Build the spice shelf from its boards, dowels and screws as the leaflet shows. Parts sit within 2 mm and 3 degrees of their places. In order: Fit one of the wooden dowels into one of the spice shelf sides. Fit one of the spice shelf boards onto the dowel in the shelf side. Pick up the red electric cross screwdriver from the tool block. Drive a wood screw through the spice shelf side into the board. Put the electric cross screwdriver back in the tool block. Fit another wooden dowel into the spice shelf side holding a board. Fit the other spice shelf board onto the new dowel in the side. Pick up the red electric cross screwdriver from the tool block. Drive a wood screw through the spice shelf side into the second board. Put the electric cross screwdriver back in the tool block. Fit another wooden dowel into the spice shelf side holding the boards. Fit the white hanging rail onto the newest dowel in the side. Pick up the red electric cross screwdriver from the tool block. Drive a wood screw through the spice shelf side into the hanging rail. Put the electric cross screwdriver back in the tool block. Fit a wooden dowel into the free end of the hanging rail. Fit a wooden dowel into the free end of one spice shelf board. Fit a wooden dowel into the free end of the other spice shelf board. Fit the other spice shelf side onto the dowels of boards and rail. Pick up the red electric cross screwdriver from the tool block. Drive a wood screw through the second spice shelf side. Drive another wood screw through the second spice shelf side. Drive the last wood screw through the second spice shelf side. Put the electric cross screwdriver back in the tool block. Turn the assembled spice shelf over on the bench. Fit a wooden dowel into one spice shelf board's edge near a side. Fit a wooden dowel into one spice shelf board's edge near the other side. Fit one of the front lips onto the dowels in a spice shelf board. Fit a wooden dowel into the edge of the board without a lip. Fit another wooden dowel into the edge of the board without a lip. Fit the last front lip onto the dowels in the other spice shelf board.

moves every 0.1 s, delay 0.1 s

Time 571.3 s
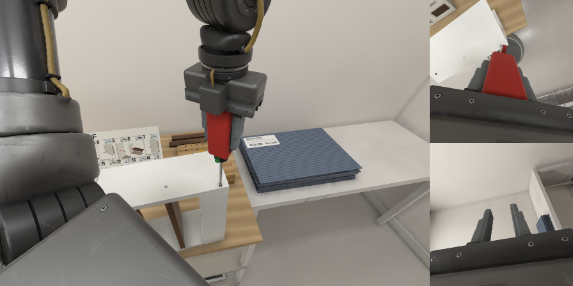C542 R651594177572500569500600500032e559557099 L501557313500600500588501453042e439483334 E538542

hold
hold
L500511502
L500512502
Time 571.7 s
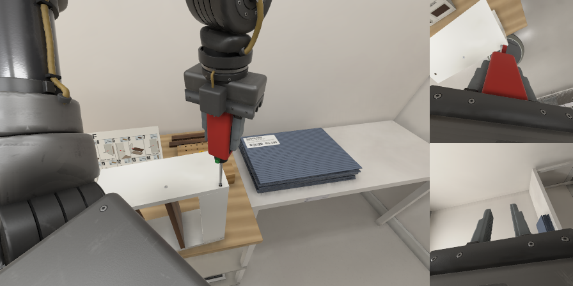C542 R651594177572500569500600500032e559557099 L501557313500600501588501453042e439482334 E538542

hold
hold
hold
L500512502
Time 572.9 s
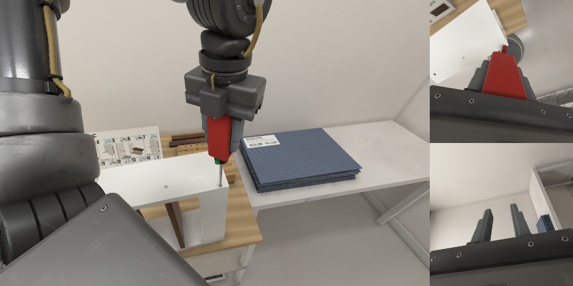C542 R651594177572500569500600500032e559557099 L501558313500600500588501453042e439483335 E538542

hold
hold
hold
L500511502
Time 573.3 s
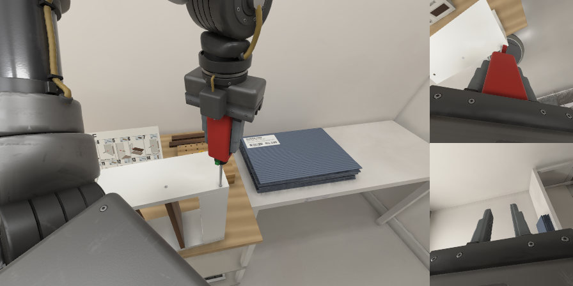C542 R651594177572500569500600500032e559557099 L501559313500600501588501453042e440483335 E538542

L500511502
hold
hold
hold
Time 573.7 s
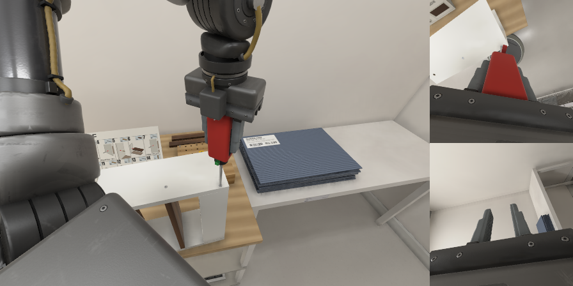C542 R651594177572500569500600500032e559557099 L501559313500600500589501454042e440483335 E538542

hold
L500511501
L500512501
L500513502
L500513502
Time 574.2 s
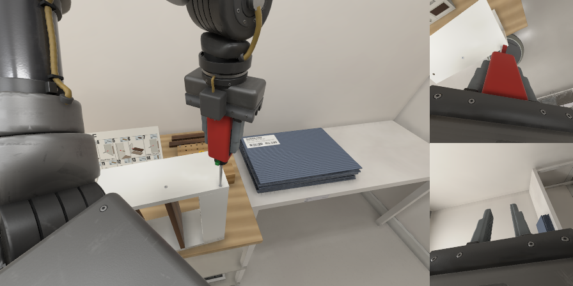C542 R651594177572500569500600500032e559557099 L501559313500600501589501454042e440483335 E538542

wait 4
L500511502
L500508502499502500500
L500503502
L499496503499501501500
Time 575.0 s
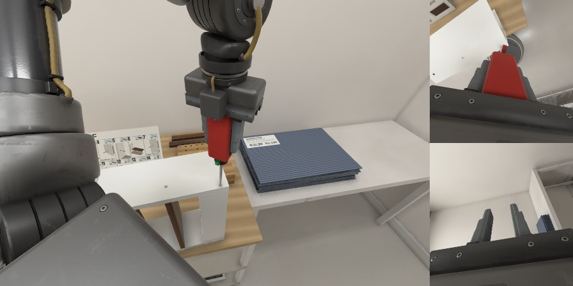C542 R651594177572500569500600500032e559557099 L501559313500600501589501454042e439483335 E538542

L499488505499499500500
L499481508498495499500
L500480518495488497500
L501484531490482495500
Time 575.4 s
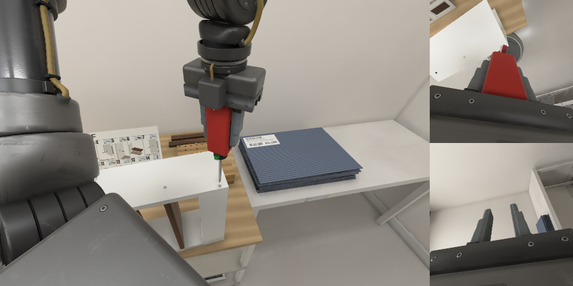C542 R651594177572500569500600500032e559557098 L500555314500600498590499456042e437483333 E538542

L500491546487476494500e475517512
L499498556486472494500e475517511
L496503560488470494500e478520513
L494508559489470496500e484523516
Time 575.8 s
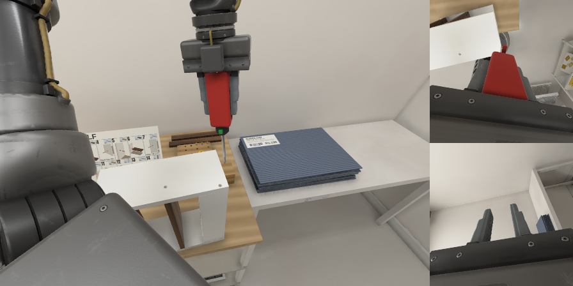C542 R651594177572500569500600500032e559557098 L500551331510598483598487487042e428489338 E538542

L491514557491470498500e488523516
L490518556493471500500e491521514
L488522553494474501500e494520513
L486525550495475502500e495520513
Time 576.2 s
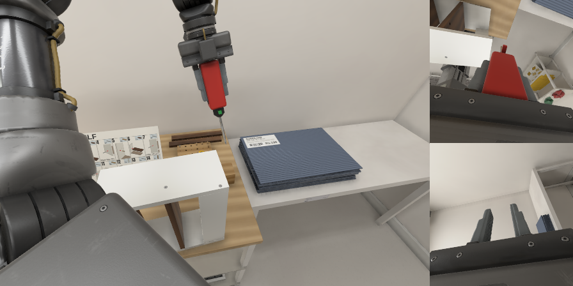C542 R651594177572500569500600500032e559557098 L497556354523594476594485530042e423498344 E538542

L483529550496475502500e496520513
L481533549497476503500e497520512
L479537548498476504500e499520512
L477538546498476505500
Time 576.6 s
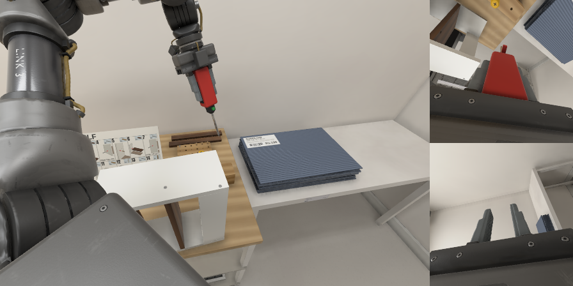C542 R651594177572500569500600500032e559557098 L491567375528593478579490561042e422506349 E538542

L476540544499477506500
L474542542500478507500
L472544541500479508500
L470545540501479508500
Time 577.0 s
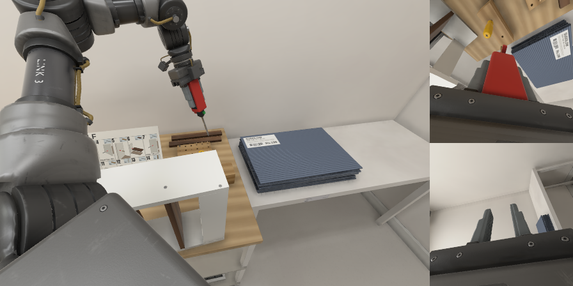C542 R651594177572500569500600500032e559557098 L479586394526596486553498585042e423517356 E538542

L469546539501480508500
L468547538502480509500
L467546536502481510500
L467544533503482510500
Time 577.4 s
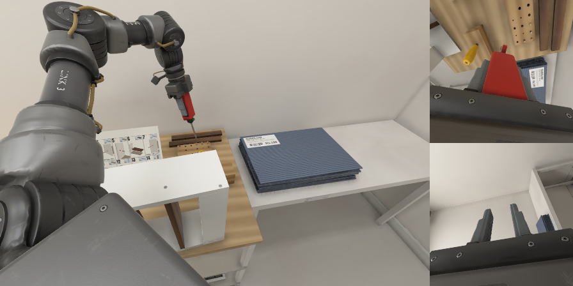C542 R651594177572500569500600500032e559557098 L468603408519598491531502595042e426525359 E538542

L466543531504482510500e516532513
L466542529503483510500
L472533522503487509500
L482522516503492506500
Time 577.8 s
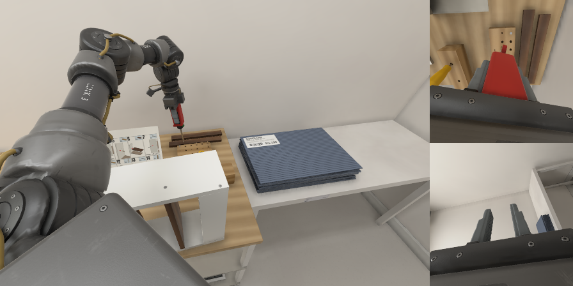C542 R651594177572500569500600500032e559557098 L454621421506600497506502600042e432537364 E538542

L491510508502496504500
hold
hold
hold
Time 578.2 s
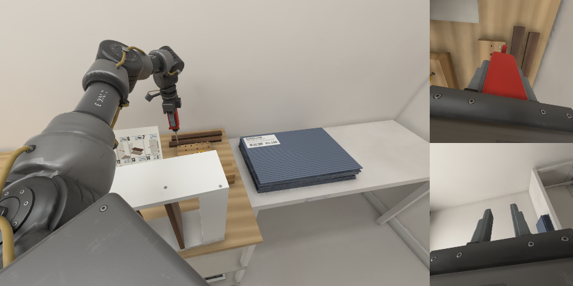C542 R651594177572500569500600500032e559557098 L449627425500600500498500600042e436542366 E538542

hold
L501500500500499499500
L502501499
L503503498500500499500
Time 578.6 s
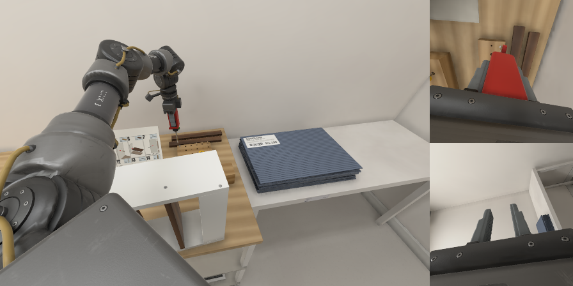C542 R651594177572500569500600500032e559557098 L449627425501600500497500600042e436542366 E538542

L504505498
L503506499501500499500
L501506500
L500506500
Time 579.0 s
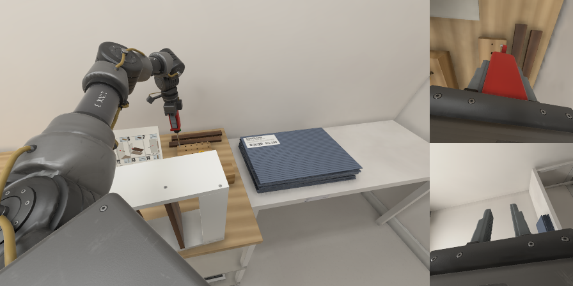C542 R651594177572500569500600500032e559557098 L450629425501600501498500600042e435543366 E538542

L499505499
L500503499
hold
hold
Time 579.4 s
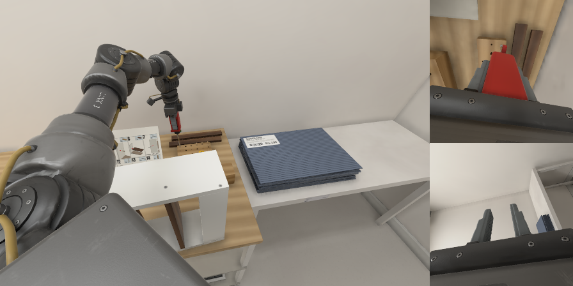C542 R651594177572500569500600500032e559557099 L450631425502600501497499600042e435544366 E538542

hold
L500499500
L500497499
L500491500
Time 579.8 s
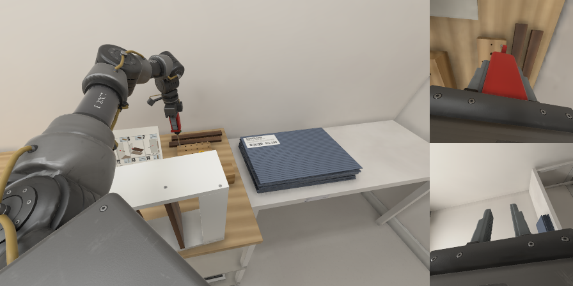C542 R651594177572500569500600500032e559557098 L450631425502600501497499600042e435544366 E538542

L500483500
L500476499
L500473499
L500476499
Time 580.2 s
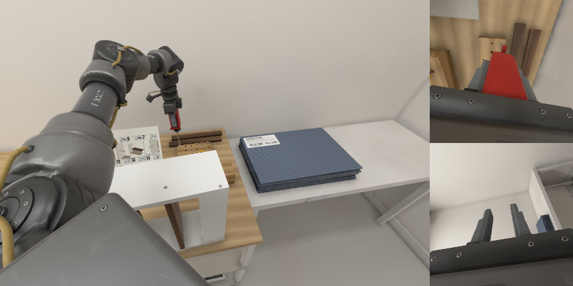C542 R651594177572500569500600500032e559557098 L450625425502600501497499600042e434540365 E538542

L500482500
L500490500
L500496500
hold
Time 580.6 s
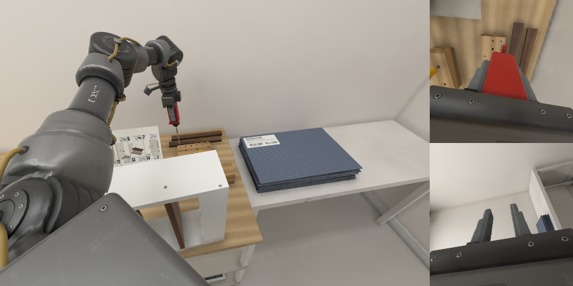C542 R651594177572500569500600500032e559557098 L450619425502600501497499600042e435537365 E538542

hold
hold
hold
L506496494
L514493487
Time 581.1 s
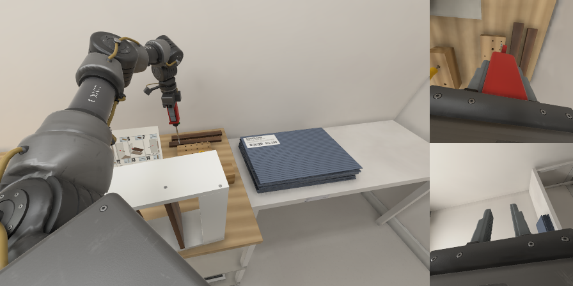C542 R651594177572500569500600500032e559557098 L450619425502600501497499600042e435537365 E538542

L525488477
L533483468499500500500
L539479463
L541476462e498482495
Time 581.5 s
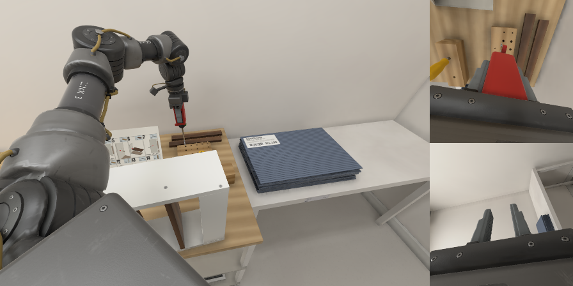C542 R651594177572500569500600500032e559557098 L461614415501600501498499600042e430534363 E538542

L541473463e503476494
L540471464e509471493
L539469464e512473493
L537467465e515471491
